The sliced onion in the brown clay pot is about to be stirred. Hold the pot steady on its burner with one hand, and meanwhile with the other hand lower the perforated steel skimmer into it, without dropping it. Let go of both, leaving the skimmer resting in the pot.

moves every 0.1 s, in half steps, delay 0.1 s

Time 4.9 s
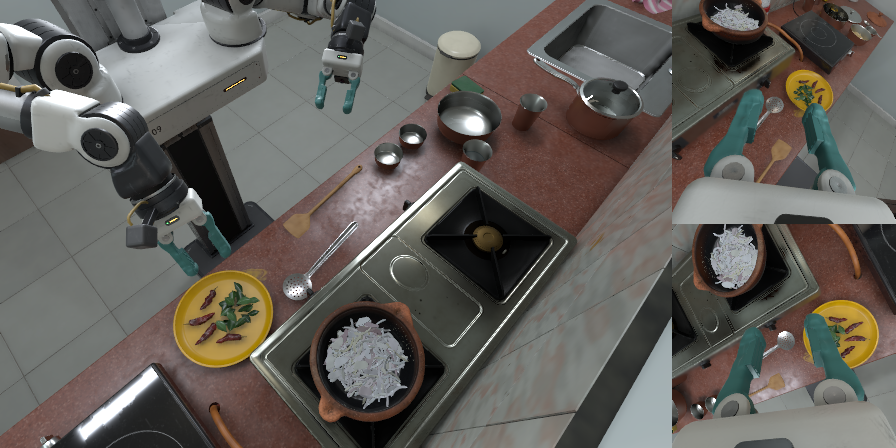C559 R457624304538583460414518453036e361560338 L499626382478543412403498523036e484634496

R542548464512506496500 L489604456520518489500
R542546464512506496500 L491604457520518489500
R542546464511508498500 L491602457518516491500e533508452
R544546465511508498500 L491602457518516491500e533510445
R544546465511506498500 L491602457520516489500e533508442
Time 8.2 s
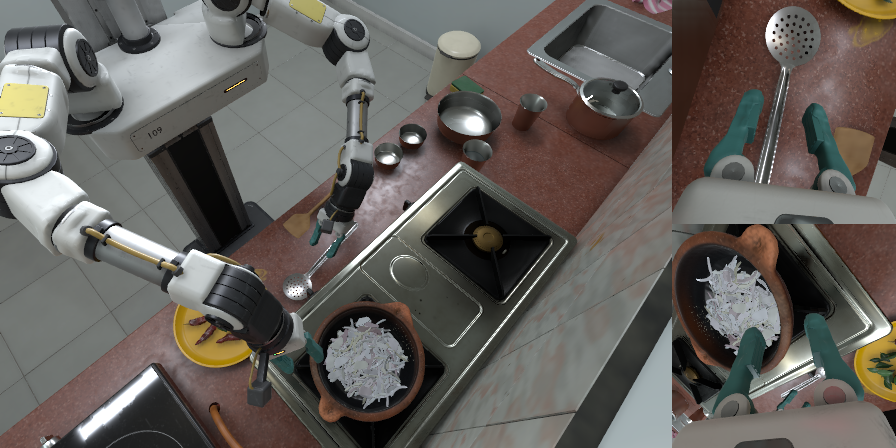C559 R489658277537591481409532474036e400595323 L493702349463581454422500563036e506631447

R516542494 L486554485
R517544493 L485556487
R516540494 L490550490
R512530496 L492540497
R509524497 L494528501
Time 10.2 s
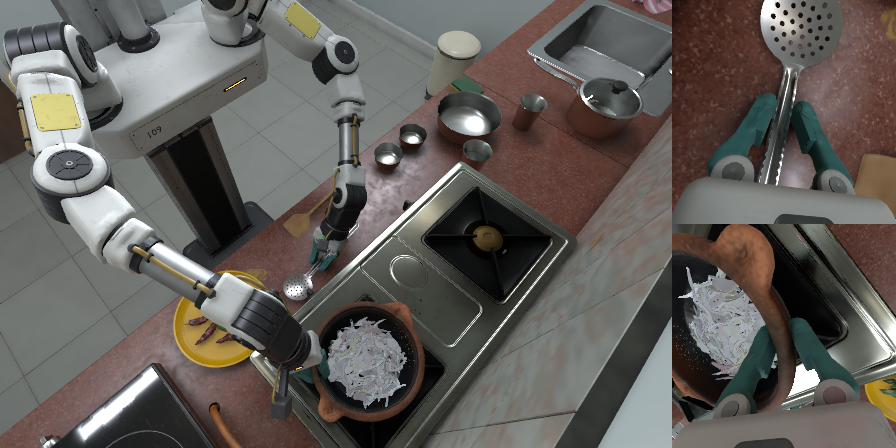C559 R494671274537591481409532474009e410606326 L490717346463581454422500563014e501639439

hold
L498490499
L499470502501498498500
L497434505500492500500
L496408512500486500500
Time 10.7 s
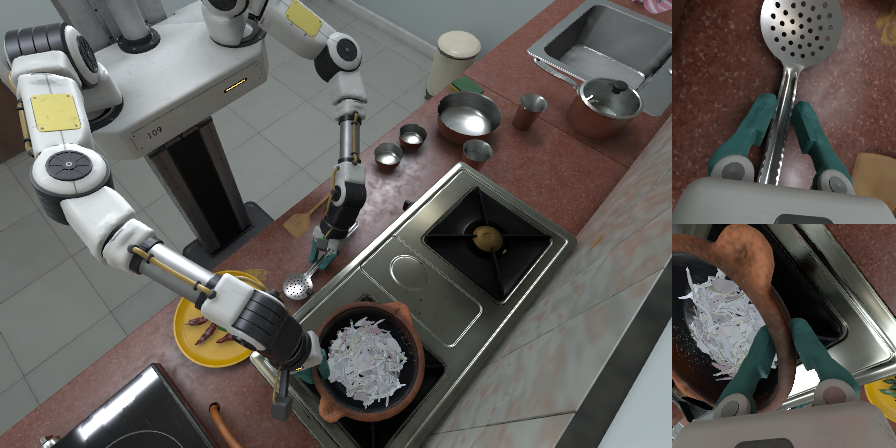C559 R494671274537591481409532474009e410605326 L490713346464581454422500562014e502638440

L495392518500480500500
L494388520502476501500
L494384520501476503500e524440543
L493384517501474503500e517446539
L499386509500472500500e514446529
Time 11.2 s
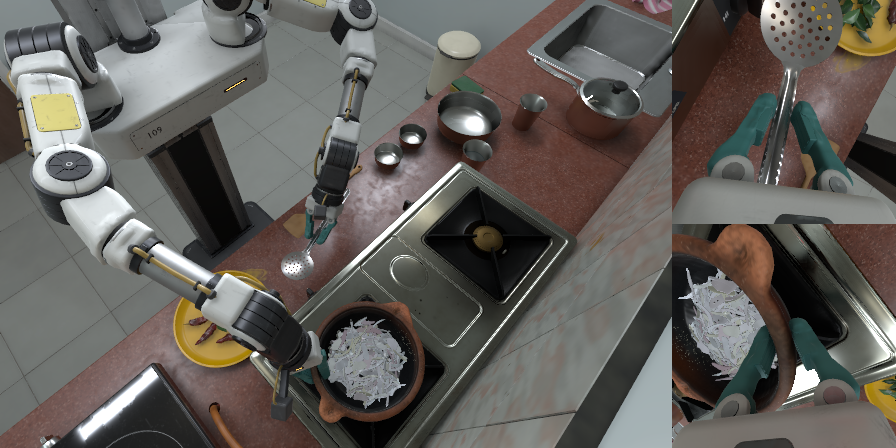C559 R494671274537591481409532474009e410605326 L489686350473581448411500546014e510622451

L503388495500470500500e513444514
L513390475500466500500e510452490
L519400455500464500500
L528418432500462500500
L535438415500462500500
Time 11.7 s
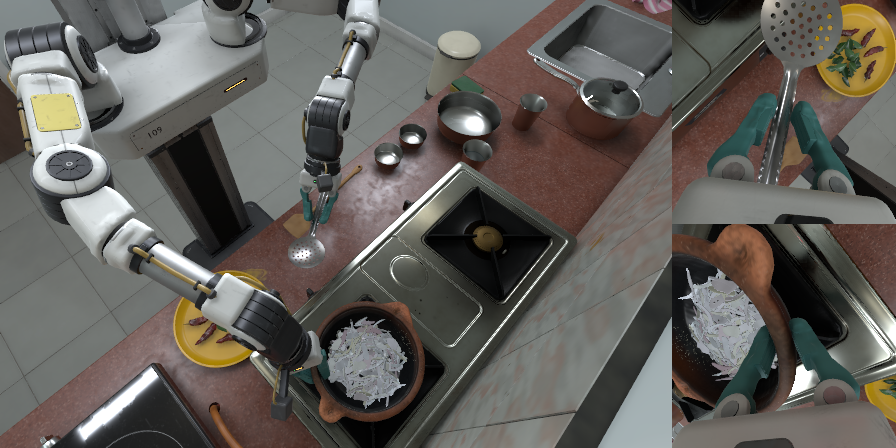C559 R494671274537591481409532474009e410605326 L493658342491582443401500515014e513607448

L540460404498466499500
L542476397498468499500
L542490397498472499500
L542496397497474498500e464510400
L542498400498474496500
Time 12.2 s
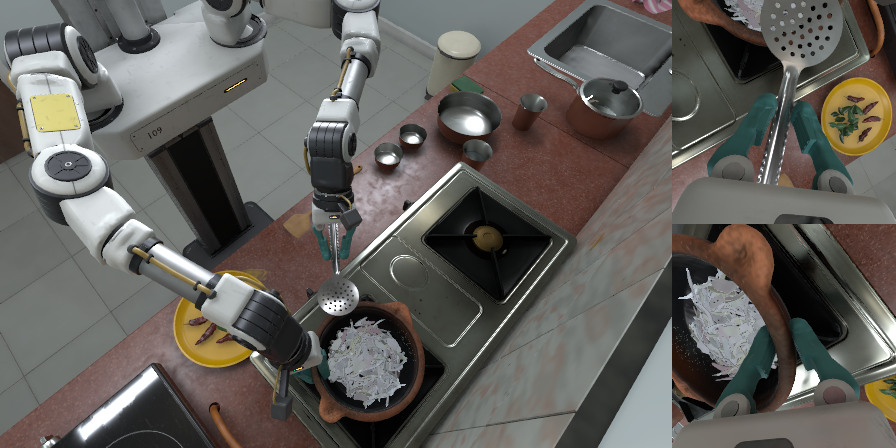C559 R494671274537591481409532474009e410605326 L502653319504582443400499491014e510604429

L539500408499476497500
L531498427498480499500
L521498452497486498500
L510498478
hold
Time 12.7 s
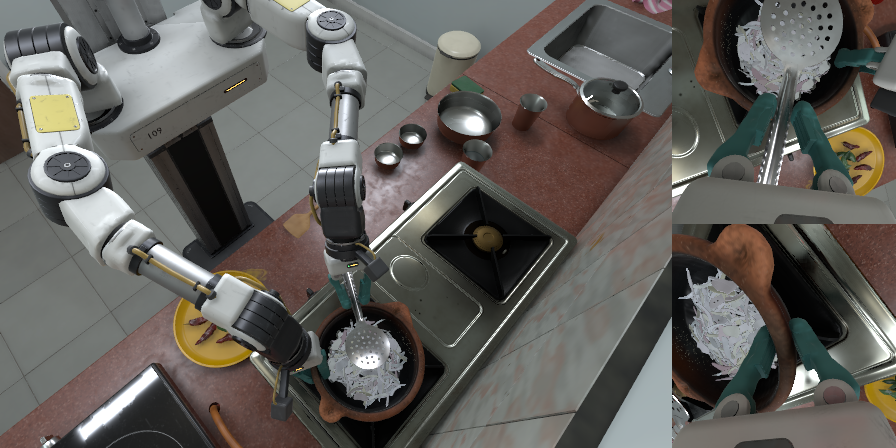C559 R494671274537591481409532474009e410605326 L510653299514582444403499475014e498605408

hold
hold
hold
L502506494
L504516483
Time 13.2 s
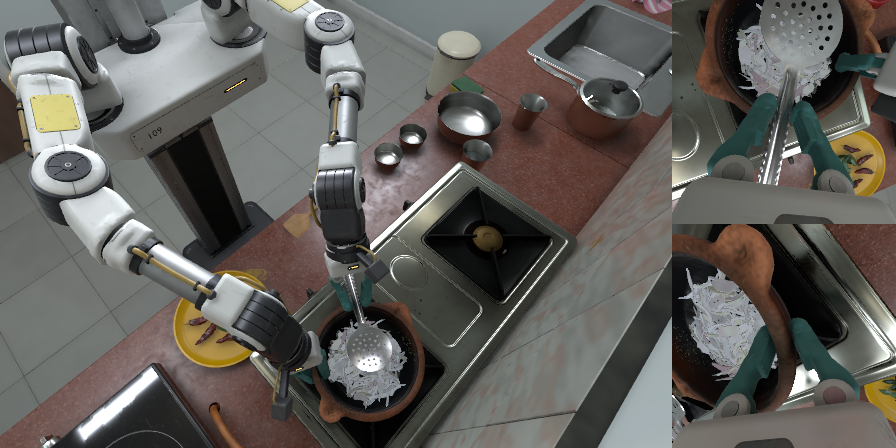C559 R494671274537591481409532474009e410605326 L510654299515581444403500475014e497605407

L507526473
L507534468
L506536477
L502532489
L500524500
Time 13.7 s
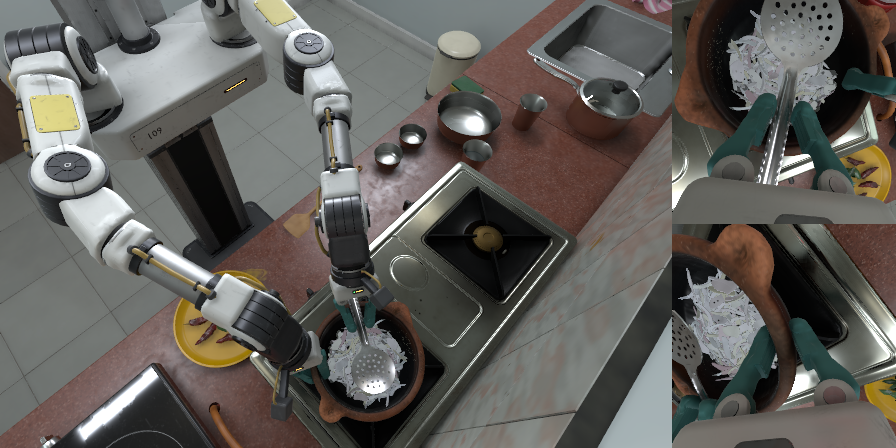C559 R494671274537591481409532474009e410605326 L512662292514582444403500475014e488609398

L499520504
L498518506
L499516504
hold
L497502505
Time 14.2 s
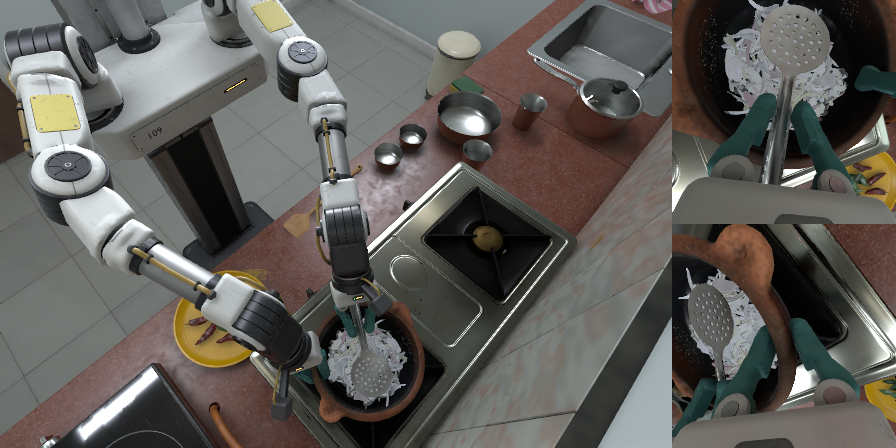C559 R494671274537591481409532474009e410605326 L512667291515581444403500475014e485612396

hold
hold
hold
hold
hold
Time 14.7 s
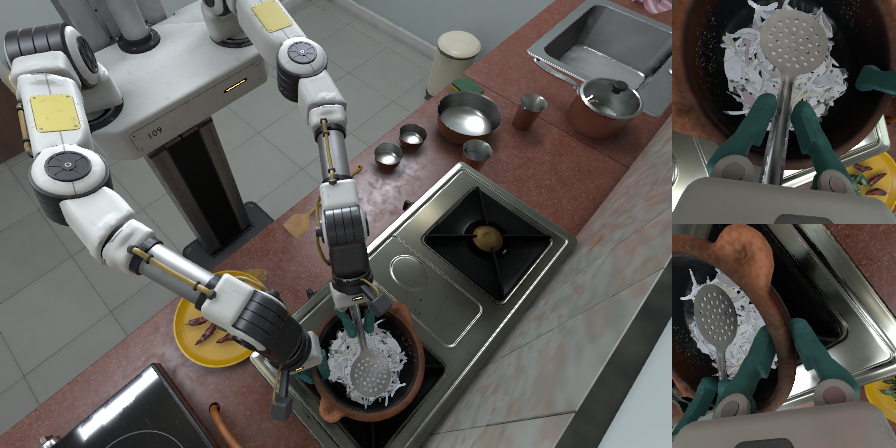C559 R494671274537591481409532474009e410605326 L512667291515581444403500475014e485612397

hold
hold
hold
hold
hold
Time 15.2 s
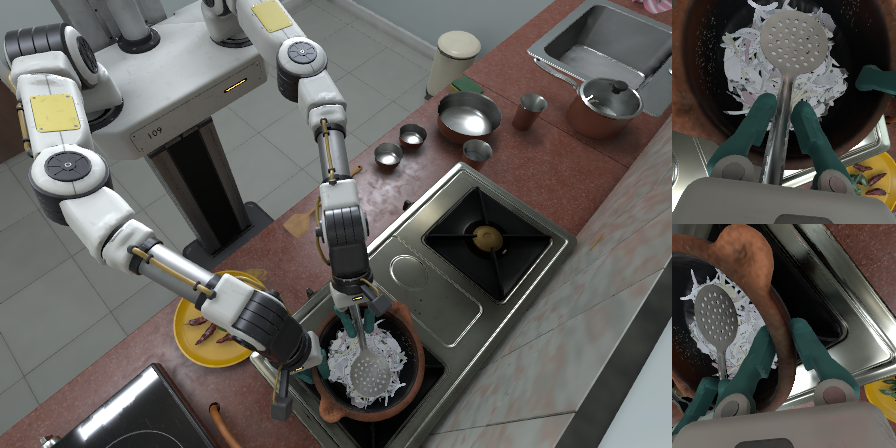C559 R494671274537591481409532474009e410605326 L512667292515581444403500475014e485612397

hold
hold
hold
hold
hold
